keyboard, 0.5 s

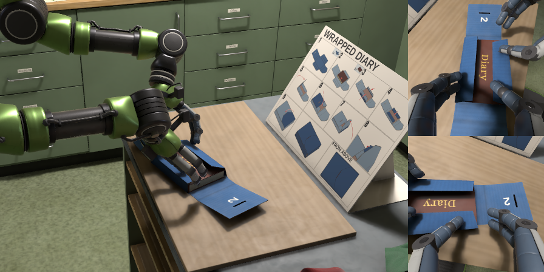R -10 735 1042, 54 82 18, 59 -22 -78, 43, tips 0 -31 146, 12 29 147, -12 29 146. L -32 738 1165, 40 81 -43, -80 8 -60, 51, tips 0 34 145, 12 -33 146, -12 -35 147. Base. Camera 799, 1 52 85, 100 -3 0

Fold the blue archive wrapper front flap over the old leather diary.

R> d1 w1 x1 thumb 0 1 -1 L> a4 r3 i1 q5 l1 x3 middle 0 2 -1
